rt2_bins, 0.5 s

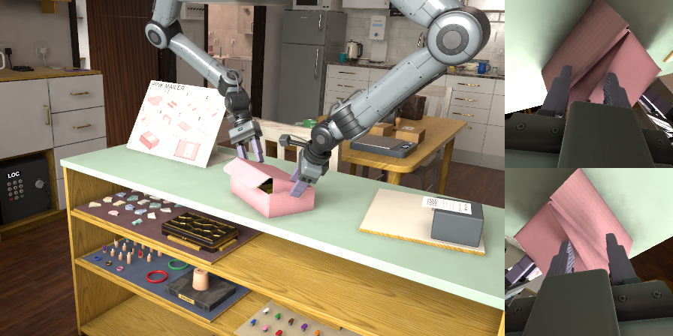R 147 -117 89, 12 55 -83, -65 -58 -49, 44. L 203 117 90, -13 -55 -83, 32 -81 49, 44. Base. Camera -761 -889 509, 66 69 -30, 73 -68 4

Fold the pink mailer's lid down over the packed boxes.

0 128 127 125 128 128 128 135 129 129 124 128 128 128 136 128 128 128
